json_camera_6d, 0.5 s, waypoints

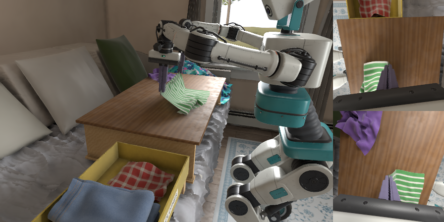R 81 -238 1379, -9 91 41, 95 19 -23, 2. L -20 -99 1047, -8 91 41, -97 -17 19, 2. Base. Camera 1184, 2 -92 -39
{"right": {"position": [0.081, -0.238, 1.379], "rotation": [0.287, -0.368, 0.884, 0.954, 0.192, -0.230], "gripper": 0.002}, "left": {"position": [-0.020, -0.099, 1.047], "rotation": [-0.238, 0.380, -0.894, -0.968, -0.171, 0.185], "gripper": 0.002}, "base": [0.000, 0.000, 0.000]}

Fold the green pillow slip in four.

{"right": {"position": [0.116, -0.279, 1.320], "rotation": [0.298, -0.367, 0.881, 0.944, 0.249, -0.216], "gripper": 0.001}, "left": {"position": [0.003, -0.141, 0.990], "rotation": [-0.242, 0.378, -0.894, -0.967, -0.170, 0.190], "gripper": 0.001}, "base": [0.000, 0.000, -0.001]}
